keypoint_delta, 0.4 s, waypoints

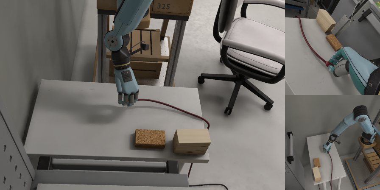R 44 906 692, 0 100 0, 41 0 -91, 7, tips 15 39 122, 21 61 125, 4 61 125, -13 57 121, -27 58 110. Camera 964, 8 78 62, 99 -10 0

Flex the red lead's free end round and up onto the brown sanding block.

R521492453498500489504500509t502516494i499485495m501489496r500498500l499501500
